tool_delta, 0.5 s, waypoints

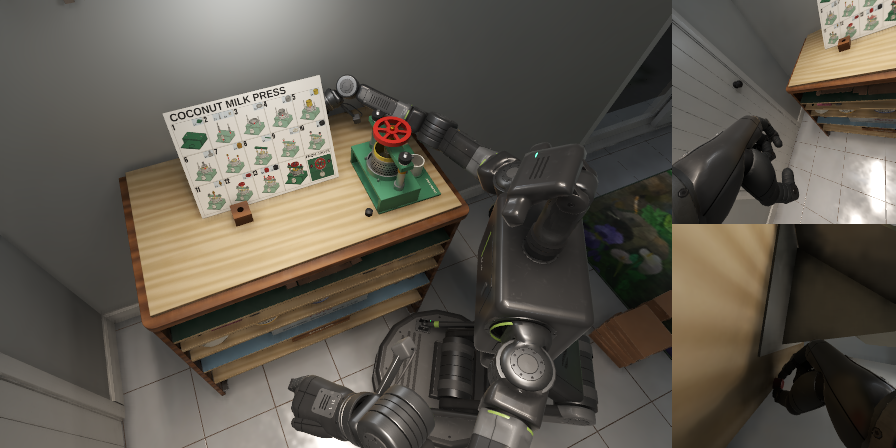R -125 943 1013, -70 63 34, -44 0 -90, 4, tips 15 33 124, 17 60 125, 6 44 69, -10 41 61, -21 40 55. L -11 724 123, 1 100 0, 91 -1 -41, 21, tips 17 -22 107, 17 -72 108, 6 -43 74, -10 -40 66, -22 -39 60. Base. Camera 977, 1 83 55, 100 -1 0

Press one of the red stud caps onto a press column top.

R487487420491500492496t502516495i501483494m500500495r500500497l500501497 L500500500500500500501t500500500i500500500m500500500r500500500l500500500 B500500500
